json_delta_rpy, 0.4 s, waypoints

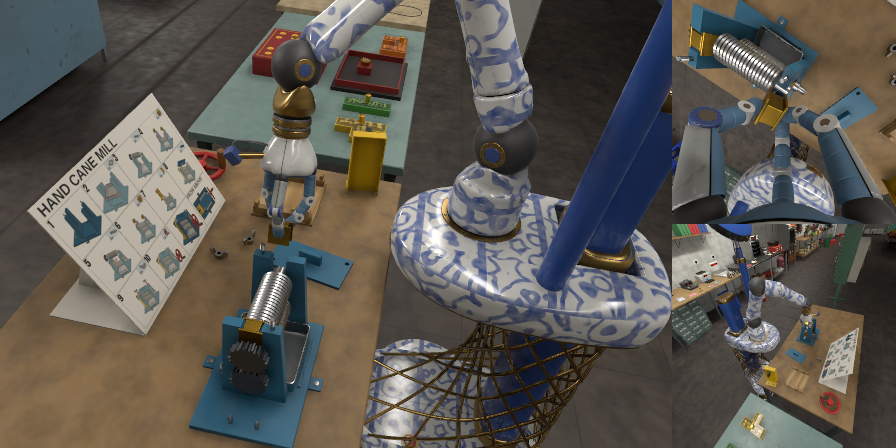R 412 220 245, -2 28 -96, 0 -96 -28, 15, tips 0 -34 146, 6 0 145, -6 0 145. Base. Camera 247 861 807, 9 -76 -65, -98 -19 8

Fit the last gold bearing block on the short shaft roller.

{"arm": {"position": {"x": 1.7, "y": 7.9, "z": -11.0}, "rotation": {"roll": 0.6, "pitch": 0.0, "yaw": 0.7}, "grip": 0.09, "thumb": {"thumb_x": 0.0, "thumb_y": 22.5, "thumb_z": -8.4}, "index": {"index_x": -13.5, "index_y": -14.3, "index_z": -11.9}, "middle": {"middle_x": 14.1, "middle_y": -14.3, "middle_z": -12.8}}, "base": {"forward": -0.1, "left": 0.0, "turn_left": 0.0}}
